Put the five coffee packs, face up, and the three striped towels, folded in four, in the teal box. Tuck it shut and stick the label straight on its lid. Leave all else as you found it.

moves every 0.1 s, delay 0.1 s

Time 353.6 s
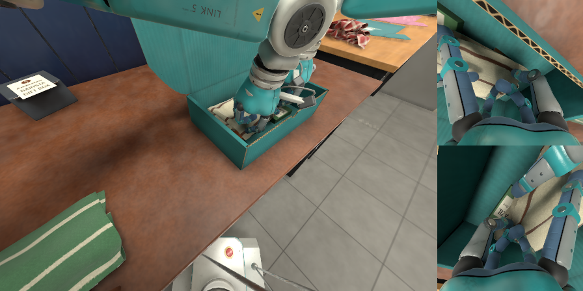C552 R545567336499600500453500588001t500498619i596500609m500512623r516500591e596495287 L518565313490599513546516413034t500511623i595500610m500464623r516500592e454495289 E500552

hold
L500499499
L500501500
hold
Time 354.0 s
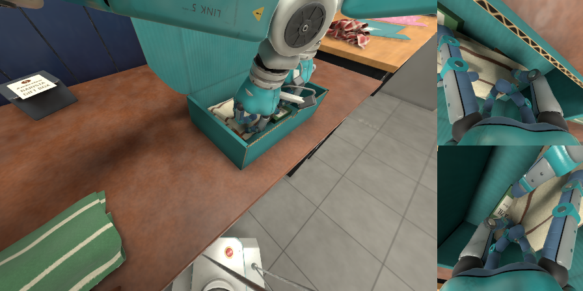C552 R545567336499600500453500588001t500498619i596500609m500512623r516500591e596495287 L518565313490599513546516413034t500511623i595500610m500464623r516500592e455495289 E500552

L500501499
L500501499
L499501499
L499501499
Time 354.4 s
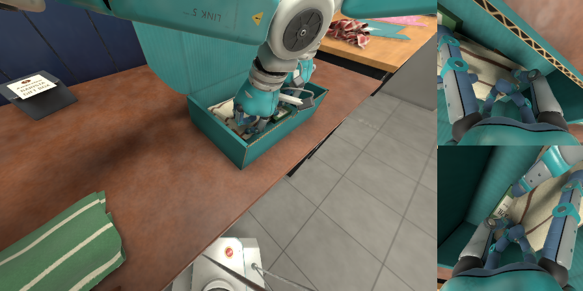C552 R545567336499600500453500588001t500498619i596500609m500512623r516500591e596495287 L518566313490599513546516413034t500511623i595500610m500464623r516500592e455495289 E500552

hold
L500501500500499500500
hold
hold
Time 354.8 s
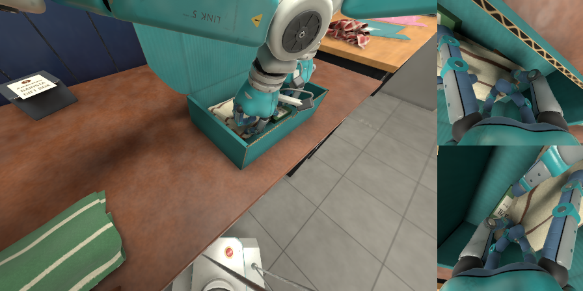C552 R545567336499600500453500588001t500498619i596500609m500512623r516500591e596496287 L518566313490599512547516413033t500510622i595500610m500464623r516500592e455495289 E500552

L499500500
L498500501
L497500502
L497499503
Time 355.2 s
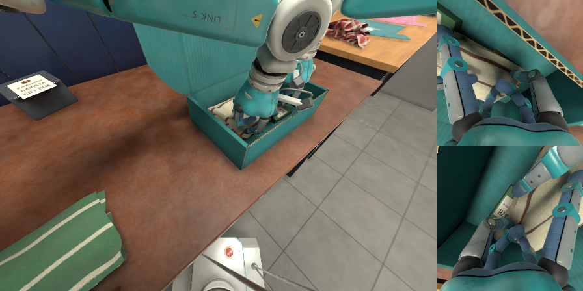C552 R545567336499600500453500588001t500498619i596500609m500512623r516500591e596496287 L518566313490599512547515413033t500510622i595500610m500464623r516500592e454495289 E500552

L496499505
L495499506
L495499506
L496499505
